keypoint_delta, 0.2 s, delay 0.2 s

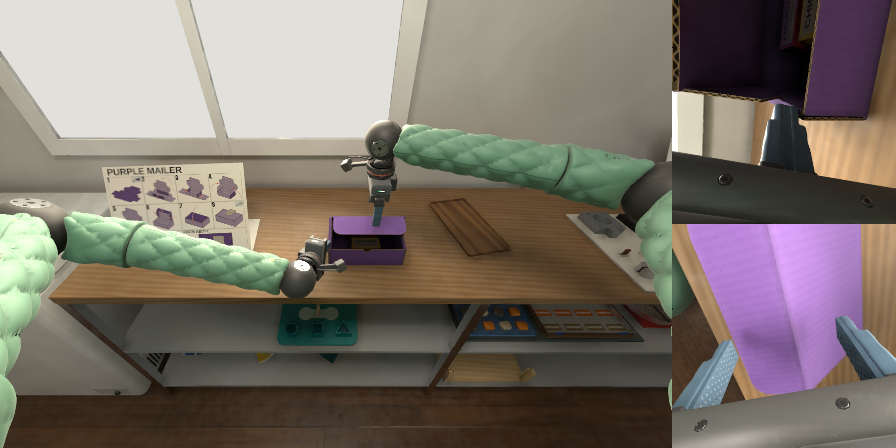R 108 458 595, -1 100 6, 1 -6 100, 91. L -28 573 573, 30 34 89, -11 94 -32, 0. Base. Head 0 40. Camera 1480, 0 65 76, 100 0 0

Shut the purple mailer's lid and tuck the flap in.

R500501507500498494501504494 L499501501499506498500498501 B500500500 E501500
